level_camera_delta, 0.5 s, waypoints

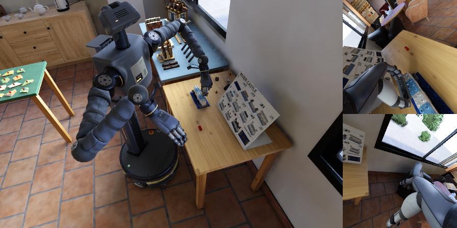R -56 655 497, 0 100 0, 90 0 -44, 96, tips 15 -12 123, 21 106 124, 4 106 125, -13 107 122, -28 104 102. L 152 966 1098, 0 100 0, -14 0 99, 59, tips 15 -1 125, 24 -75 125, 6 -76 124, -10 -42 56, -22 -42 51. Base. Camera 1075, -6 73 68, 100 8 0

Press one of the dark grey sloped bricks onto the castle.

R501500500 L483510501500488500485t501488501i499509498m500503499r501501501l500500500 B500500500
